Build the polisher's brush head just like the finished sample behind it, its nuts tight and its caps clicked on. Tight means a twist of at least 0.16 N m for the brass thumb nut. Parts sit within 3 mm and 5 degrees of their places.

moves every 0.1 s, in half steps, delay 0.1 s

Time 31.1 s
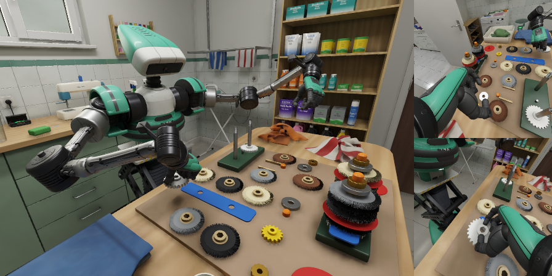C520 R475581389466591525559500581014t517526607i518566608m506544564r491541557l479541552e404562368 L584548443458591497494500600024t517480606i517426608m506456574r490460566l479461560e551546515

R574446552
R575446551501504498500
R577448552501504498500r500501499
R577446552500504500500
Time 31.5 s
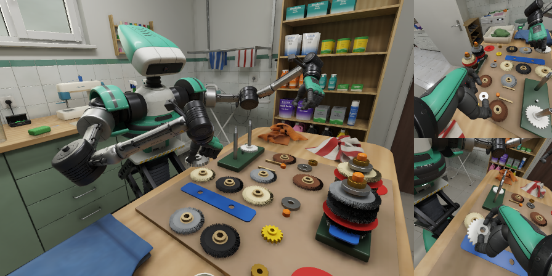C520 R491570400466590526560500580014t518526607i517566608m506545563r490541557l478542551e420557370 L584548443458591497494500600024t517480606i517426608m506456574r490460566l479461560e551546515

R574446552500504500500
R574446552
R571450549499504497500e570458530
R566454546e560456531
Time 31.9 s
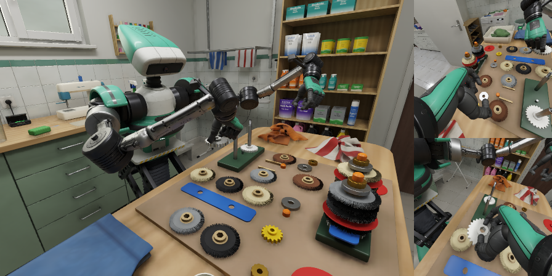C520 R505560409466590526562500579014t518526607i517566608m506545563r490542556l478542551e433552374 L585548443458591497494500600024t517480606i517426608m506456574r490460566l479461560e551546515

R555462537
R537472525500502500500
R520484513
R508494507
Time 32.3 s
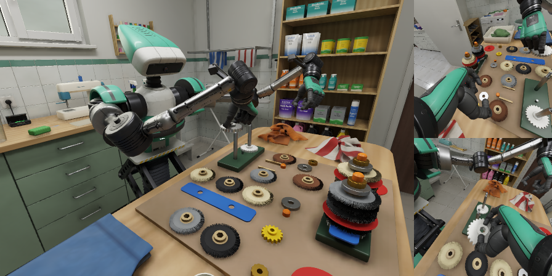C520 R518552418467590527563500578014t518526607i517566608m506545563r490542556l478542551e445544381 L585548443458591497494500600024t517480606i517426608m506456574r490460566l479461560e551546515

R502498501
hold
hold
R502500508
